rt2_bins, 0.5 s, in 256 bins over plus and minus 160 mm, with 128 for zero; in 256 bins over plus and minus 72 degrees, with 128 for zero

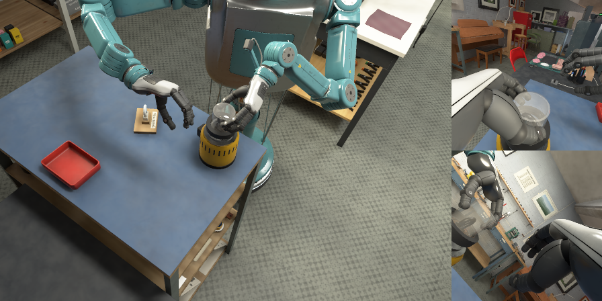R 564 -237 207, 53 45 -72, 29 70 65, 44, tips 15 17 124, 21 77 125, 4 76 126. L 502 -126 180, 14 -75 -64, -98 -18 0, 53, tips 15 -13 124, 21 -80 125, 4 -82 125. Base. Camera 1117 -178 851, -60 7 -80, -2 99 10

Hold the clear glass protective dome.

0 128 128 128 128 128 128 139 128 128 128 128 128 128 128 128 128 153 145 178 128 128 129 154 127 127 128 128 128 128 128 128 128 128 128 128
